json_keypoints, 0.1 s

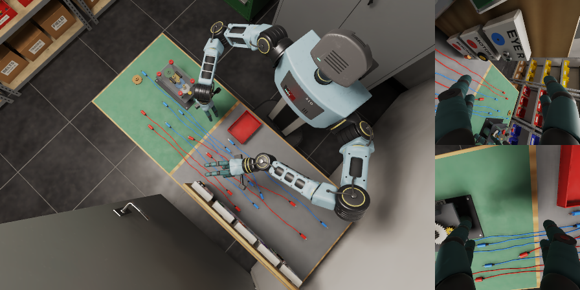R 390 -270 963, 0 0 -100, 0 100 0, 112, tips 19 -66 131, 19 66 131, -19 66 131, -19 -66 131. L 546 21 1139, 72 -42 -55, 42 -36 83, 112, tips 19 66 131, 19 -66 131, -19 -66 131, -19 66 131. Base. Camera 575 63 2213, -9 -12 -99, -79 62 0
{"right": {"points": [390.5, -270.4, 1083.2, 390.3, -336.1, 963.1, 390.3, -204.4, 963.2], "thumb": [18.6, -65.8, 131.2], "index": [18.6, 65.7, 131.2], "middle": [-18.6, 65.7, 131.2], "ring": [-18.6, -65.7, 131.2]}, "left": {"points": [459.3, 71.7, 1204.3, 573.7, -2.5, 1193.4, 518.5, 45.3, 1083.8], "thumb": [18.6, 66.1, 131.1], "index": [18.6, -66.0, 131.1], "middle": [-18.6, -66.0, 131.1], "ring": [-18.6, 66.1, 131.0]}, "base": [0.0, 0.0, 0.000]}

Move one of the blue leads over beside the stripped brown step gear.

{"right": {"points": [390.3, -270.4, 1082.9, 390.2, -336.2, 962.8, 390.2, -204.5, 962.9]}, "left": {"points": [451.1, 115.0, 1165.9, 580.9, 90.8, 1129.7, 503.1, 156.8, 1046.4], "index": [18.6, -66.1, 131.0], "middle": [-18.6, -66.1, 131.0]}}
